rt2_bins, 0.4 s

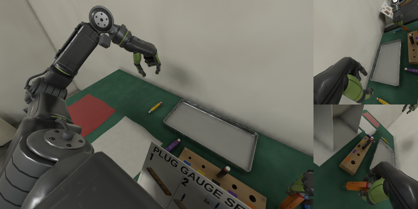R 404 -267 91, 1 0 -100, -3 100 0, 12, tips 15 28 124, 15 66 126, 7 45 63, -10 41 57, -22 41 51. L 423 331 303, 11 -13 -98, -63 75 -17, 22, tips 15 -21 124, 15 -73 125, 6 -44 74, -10 -40 66, -22 -39 60. Base. Camera 87 48 582, 55 41 -73, 60 -80 0

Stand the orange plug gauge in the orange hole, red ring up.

0 120 139 167 133 118 148 255 129 142 122 131 114 122 128 128 129 128 129 128 128 128 128 128 128 128 128 128 128 196 128 128 128 128 128 128 128 128 128 128 128 128 128 128 128 128 128 128
